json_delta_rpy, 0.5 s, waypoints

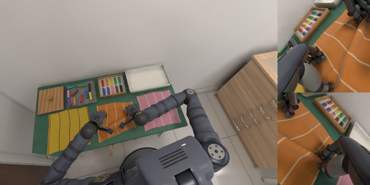R 422 42 15, 0 0 -100, 98 20 0, 1, tips 15 39 123, 21 55 125, 4 54 125, -13 49 122, -28 51 110. L 425 216 15, 2 -1 -100, -92 38 -2, 60, tips 15 -8 125, 21 -83 125, 4 -83 126, -13 -83 122, -28 -84 110. Base. Camera 110 106 924, 45 -16 -88, -28 -96 3

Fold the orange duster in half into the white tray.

{"right": {"position": {"x": -1.9, "y": -0.4, "z": -5.9}, "rotation": {"roll": -0.4, "pitch": 0.7, "yaw": 0.1}, "thumb": {"thumb_x": -0.1, "thumb_y": -0.4, "thumb_z": 0.8}, "index": {"index_x": 0.0, "index_y": -1.0, "index_z": -0.2}, "middle": {"middle_x": 0.2, "middle_y": -1.2, "middle_z": -0.1}, "ring": {"ring_x": 0.0, "ring_y": -0.1, "ring_z": 0.0}, "little": {"little_x": 0.1, "little_y": 0.0, "little_z": 0.0}}, "left": {"position": {"x": 7.9, "y": 2.4, "z": -5.6}, "rotation": {"roll": -0.2, "pitch": -0.2, "yaw": 0.0}, "grip": 0.00, "thumb": {"thumb_x": 3.1, "thumb_y": -40.9, "thumb_z": -9.7}, "index": {"index_x": -1.0, "index_y": 25.4, "index_z": -4.1}, "middle": {"middle_x": 0.0, "middle_y": 17.8, "middle_z": -3.2}, "ring": {"ring_x": 0.0, "ring_y": 12.9, "ring_z": 0.0}, "little": {"little_x": -0.1, "little_y": 12.8, "little_z": -0.1}}}
